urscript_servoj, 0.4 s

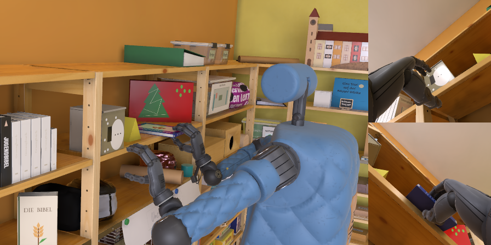R joints 64 48 -95 116 -85 -85 105, 504 -171 252, 95 1 31, -30 16 94, 24, tips 17 27 122, 25 68 125, 6 66 124, -14 65 122. L joints 51 55 -86 125 -86 -86 110, 467 212 227, 98 0 20, 20 0 -98, 78, tips 17 1 124, 28 -94 125, 6 -94 124, -17 -93 121. Torso joints 735. Camera -234 1415 594, 40 -90 -17, -91 -41 6
servoj([1.1220, 0.8346, -1.6560, 2.0224, -1.4901, -1.4922, 1.8395]) # right
rq_move(192) # right
set_thumb([0.017, 0.027, 0.122]) # right
set_index([0.025, 0.068, 0.125]) # right
set_middle([0.006, 0.066, 0.124]) # right
set_ring([-0.014, 0.065, 0.122]) # right
servoj([0.8915, 0.9574, -1.5091, 2.1751, -1.4995, -1.5092, 1.9234]) # left
rq_move(48) # left
set_thumb([0.017, 0.001, 0.124]) # left
set_index([0.028, -0.094, 0.125]) # left
set_middle([0.006, -0.094, 0.124]) # left
set_ring([-0.017, -0.093, 0.121]) # left
set_torso([0.735])

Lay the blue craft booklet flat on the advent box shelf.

servoj([1.1208, 0.8329, -1.6562, 2.0228, -1.4914, -1.4932, 1.8374]) # right
rq_move(133) # right
set_thumb([0.017, 0.015, 0.123]) # right
set_index([0.026, 0.078, 0.125]) # right
set_middle([0.006, 0.078, 0.124]) # right
set_ring([-0.016, 0.078, 0.121]) # right
set_index([0.028, -0.093, 0.125]) # left
set_ring([-0.016, -0.094, 0.121]) # left
